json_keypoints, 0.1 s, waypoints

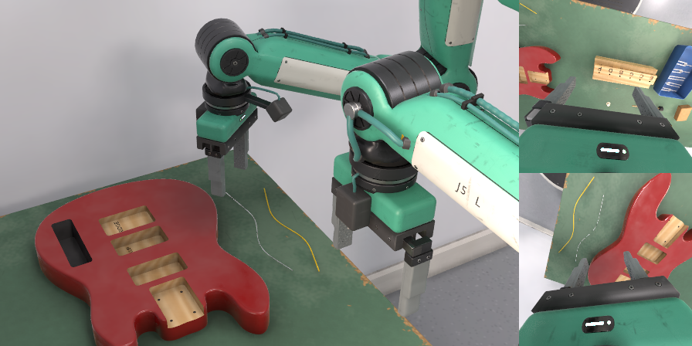R 403 -320 151, 0 -1 -100, 79 61 -1, 68. L 419 66 265, 0 0 -100, 0 100 0, 110. Base. Camera 811 541 802, -39 -73 -56, -88 47 -1
{"right": {"points": [403.6, -318.8, 270.8, 368.2, -346.4, 151.1, 438.2, -292.8, 150.5]}, "left": {"points": [419.1, 65.6, 384.7, 418.6, 130.6, 264.8, 418.8, 0.6, 264.7]}, "base": [0.0, 0.0, 0.000]}

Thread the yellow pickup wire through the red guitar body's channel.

{"right": {"points": [383.6, -307.5, 259.1, 346.8, -327.7, 139.4, 419.1, -288.6, 138.8]}, "left": {"points": [418.8, 65.2, 384.4, 418.5, 130.2, 264.5, 418.7, 0.2, 264.4]}, "base": [0.3, 0.0, 0.000]}
